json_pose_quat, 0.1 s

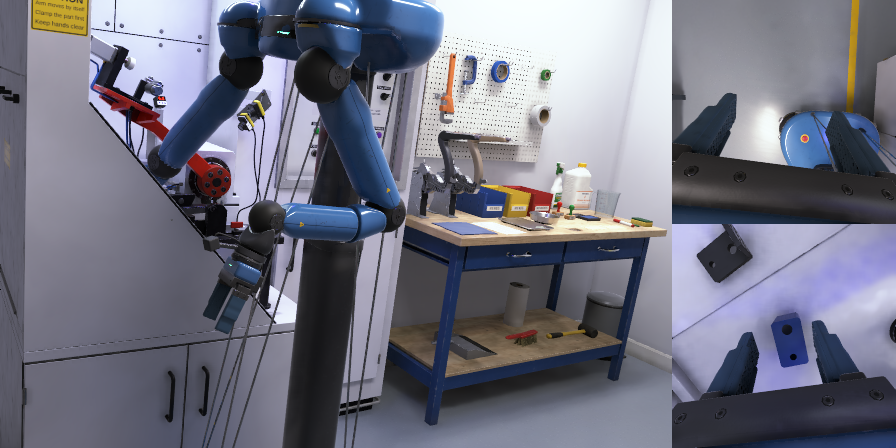R 328 -693 801, -9 -24 -97, -95 32 1, 57. L 272 242 977, 42 6 -90, -12 -99 -12, 94. Base. Camera 726 1380 1457, -51 -83 -21, -86 50 11
{"right": {"position": [0.328, -0.693, 0.801], "rotation": [0.107, 0.580, -0.804, 0.074], "gripper": 0.057}, "left": {"position": [0.272, 0.242, 0.977], "rotation": [0.047, -0.973, 0.070, -0.214], "gripper": 0.094}, "base": [0.000, 0.000, 0.000]}

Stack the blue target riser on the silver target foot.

{"right": {"position": [0.326, -0.689, 0.794], "rotation": [0.105, 0.596, -0.792, 0.078], "gripper": 0.066}, "left": {"position": [0.273, 0.242, 0.976]}}
